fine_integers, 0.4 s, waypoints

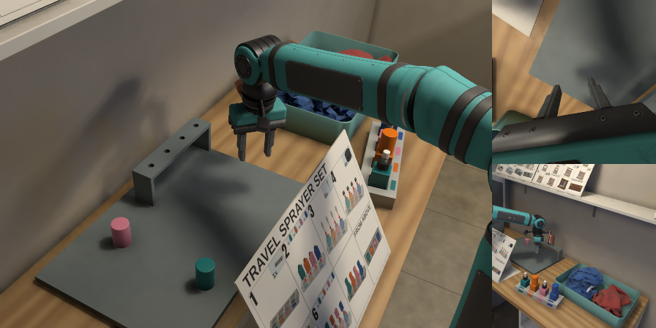R 623 -113 131, 0 -1 -100, 51 86 -1, 49. Base. Camera 78 595 824, 49 -61 -63, -75 -66 5
62339,-11344,13123,8341,30267,-113,4856,0,0,0

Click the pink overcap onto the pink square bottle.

67154,4160,11221,8217,30357,48,4856,14,1,-1
